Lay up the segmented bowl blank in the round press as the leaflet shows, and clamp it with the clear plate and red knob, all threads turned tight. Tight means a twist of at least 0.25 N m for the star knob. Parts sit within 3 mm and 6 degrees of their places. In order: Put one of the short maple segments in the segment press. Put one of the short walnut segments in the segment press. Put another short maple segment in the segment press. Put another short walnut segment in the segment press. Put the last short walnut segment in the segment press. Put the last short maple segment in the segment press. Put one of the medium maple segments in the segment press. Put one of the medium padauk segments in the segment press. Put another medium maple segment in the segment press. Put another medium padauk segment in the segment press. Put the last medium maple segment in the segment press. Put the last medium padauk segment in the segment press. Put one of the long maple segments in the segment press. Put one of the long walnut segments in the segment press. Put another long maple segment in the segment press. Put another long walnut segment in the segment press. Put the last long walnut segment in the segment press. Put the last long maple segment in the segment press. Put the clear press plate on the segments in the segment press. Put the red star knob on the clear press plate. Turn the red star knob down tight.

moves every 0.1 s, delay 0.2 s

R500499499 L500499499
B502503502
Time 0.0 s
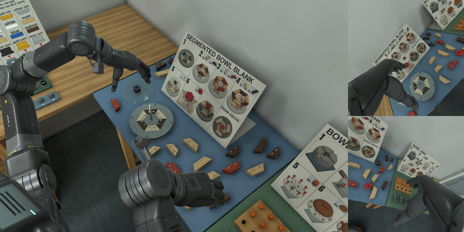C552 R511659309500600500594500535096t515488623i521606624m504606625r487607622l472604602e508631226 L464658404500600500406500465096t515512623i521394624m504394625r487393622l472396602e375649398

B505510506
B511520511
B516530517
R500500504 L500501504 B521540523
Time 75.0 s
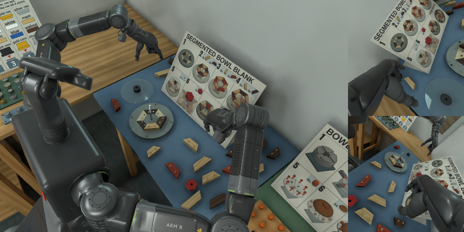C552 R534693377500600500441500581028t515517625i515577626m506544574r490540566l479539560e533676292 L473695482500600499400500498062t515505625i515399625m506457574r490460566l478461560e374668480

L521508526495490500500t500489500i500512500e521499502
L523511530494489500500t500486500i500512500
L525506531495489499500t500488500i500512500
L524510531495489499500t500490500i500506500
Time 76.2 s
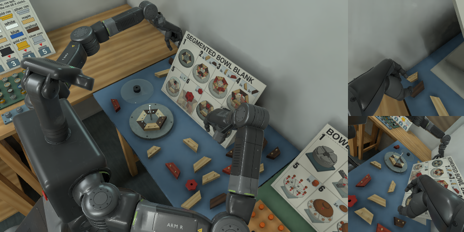C552 R534693377500600499441500581028t515517625i515577626m506544574r490540566l479539560e533677292 L502708517508597477410497456016t516475624i516432625m506456573r490460566l479461559e408670478

L510522501
L508518499500500500500
L505511499
L503506499
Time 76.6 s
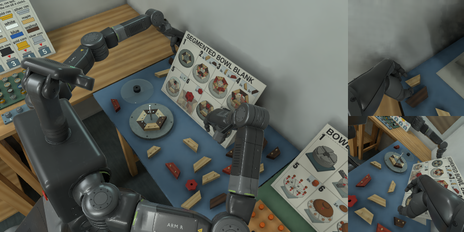C552 R534693377500600500441500581028t515517625i515577626m506544574r490540566l479539560e533677292 L508718520511597476412498453020t515478624i515429625m506456574r490460566l479461560e417675475

L501502499
hold
hold
hold
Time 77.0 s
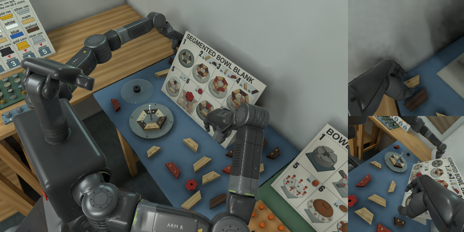C552 R534693377500600500441500581028t515517625i515577626m506544574r490540566l479539560e533677292 L510721520510597476412498453020t515477624i515429625m506456574r490460566l479461560e420677474

L500500500
L501502500
L501505499
L501507499
L500508500501499499500
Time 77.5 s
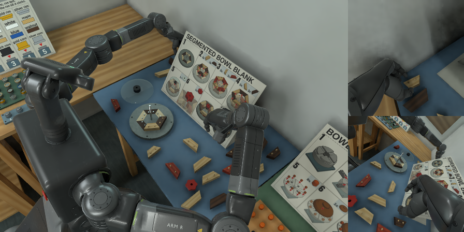C552 R534693377500600500441500581028t515517625i515577626m506544574r490540566l479539560e533677292 L510722520510597476412498453020t515477624i515429625m506456574r490460566l479461560e421677474

L499508500
L498507500
L500507498
L500506498
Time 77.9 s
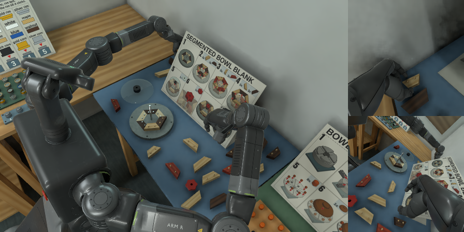C552 R534693377500600500441500581028t515517625i515577626m506544574r490540566l479539560e533677292 L510726521511597477412499452020t515477624i515429625m506456574r490460566l479461560e421679474

L499504499
hold
hold
hold
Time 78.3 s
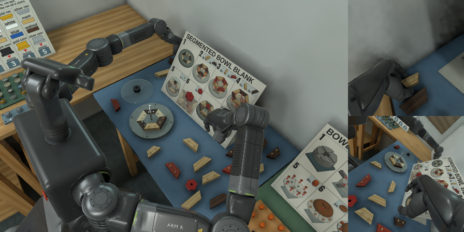C552 R534693377500600500441500581028t515517625i515577626m506544574r490540566l479539560e533677292 L510729521511597477412499452020t515477624i515429625m506456574r490460566l479461560e421681474

hold
Lt500497500i500502500
Lt500495500i500505500
Lt500495500
Lt500496500i500505500
Lt500496500i500505500
Lt499500500i500501500
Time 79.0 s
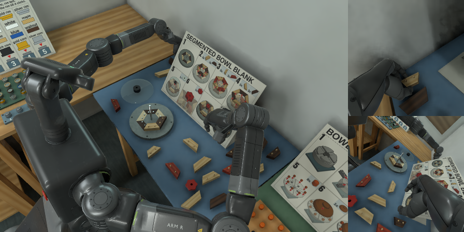C552 R534693377500600500441500581028t515517625i515577626m506544574r490540566l479539560e533677292 L510729521511597477412499452014t515473624i515432625m506457574r490460566l479461560e421681474

Lt500491497i501509497m500500499r500500499l500500499
Lt502482494i503518494m500500497r500500497l501500497
Lt503475491i504524491
Lm500500497r500500497l501499497
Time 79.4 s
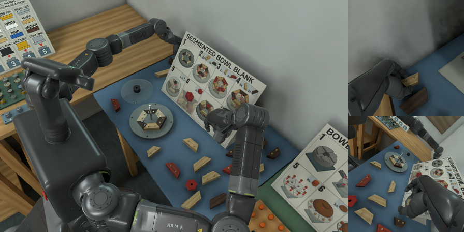C552 R534693377500600500441500581028t515517625i515577626m506544574r490540566l479539560e533677292 L510729521511597477412499452011t515472624i515435625m506456573r490460566l478461559e421681474

Lm500500497r500500497l501500497
Lm500500497l500500498
Lm500500497r500500497l500500498
L499497498
